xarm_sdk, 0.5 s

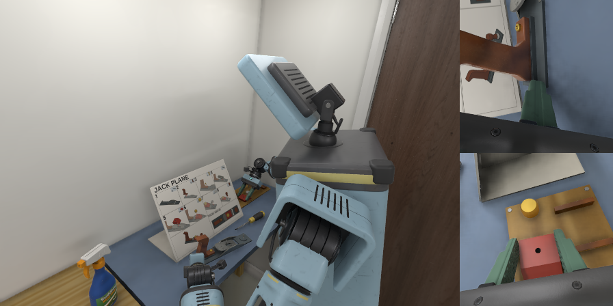R 386 -480 32, 24 65 -72, 94 -34 1, 48. L 381 59 20, 45 -69 -57, -31 48 -82, 0. Base. Camera 20 701 760, 34 -87 -36, -92 -38 6
right.set_servo_cartesian([385.6, -480.4, 31.6, 179.5, -44.0, 70.4])
right.set_gripper_position(368)
left.set_servo_cartesian([380.7, 59.4, 20.3, -125.1, -0.1, -147.0])
left.set_gripper_position(0)
base.move(0.0, 0.0, 0.0)

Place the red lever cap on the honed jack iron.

right.set_servo_cartesian([365.7, -483.1, 58.9, 179.7, -44.2, 70.1])
right.set_gripper_position(289)
left.set_servo_cartesian([380.4, 59.5, 17.3, -125.5, -0.2, -147.0])
